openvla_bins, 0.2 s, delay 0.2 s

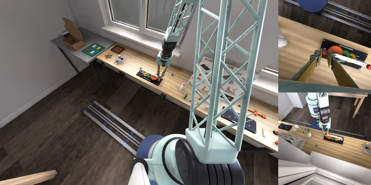R 215 -174 951, 1 53 85, -92 -33 21, 22. Base. Camera 804, 0 -54 -84

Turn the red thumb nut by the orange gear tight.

128 128 128 128 162 181 0 128 128 128
